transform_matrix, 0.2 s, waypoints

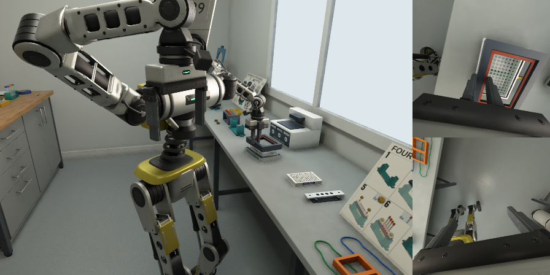R 356 -315 432, 0 0 -100, 0 -100 0, 110. L 49 494 83, 0 -1 -100, 45 90 0, 21. Base. Camera 740 -666 604, -62 70 -35, 75 67 0
right matrix: 1.000 0.000 0.001 0.356 0.000 -1.000 0.001 -0.315 0.001 -0.001 -1.000 0.432; gripper: 0.110
left matrix: -0.895 0.445 0.001 0.049 0.445 0.895 -0.005 0.494 -0.003 -0.005 -1.000 0.083; gripper: 0.021
base: 0.000 0.000 0.000

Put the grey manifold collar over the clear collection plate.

left matrix: -0.896 0.445 0.003 0.049 0.445 0.896 -0.002 0.494 -0.003 0.000 -1.000 0.082; gripper: 0.001
